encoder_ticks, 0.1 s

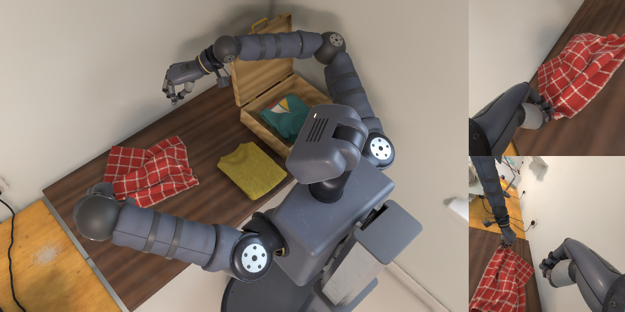R joints 111 25 -91 90 101 -46 10, 563 68 372, 14 22 -96, 49 83 26, 0, tips 13 44 121, 23 50 126, 3 51 126, -13 51 122, -27 53 109. L joints -56 139 4 94 59 14 57, 564 354 57, 4 -3 -100, -86 50 -5, 0, tips 14 -41 124, 22 -51 126, 5 -48 126, -13 -47 122, -27 -49 109. Torso joints 634. Base. Camera -153 487 1266, 41 -39 -82, -65 -76 4
3311,2327,1013,3074,3193,1525,2166,0,13,44,121,23,50,126,3,51,126,-13,51,122,-27,53,109,1409,3635,2088,3113,2714,2206,2692,0,14,-41,124,22,-51,126,5,-48,126,-13,-47,122,-27,-49,109,634,0,0,2048

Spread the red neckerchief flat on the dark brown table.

3315,2336,1010,3082,3188,1525,2177,0,13,45,121,24,51,126,3,49,125,-13,51,122,-27,53,109,1403,3647,2089,3106,2711,2216,2697,0,20,-79,102,18,-27,113,5,-36,119,-13,-47,122,-27,-50,109,634,-1,0,2049
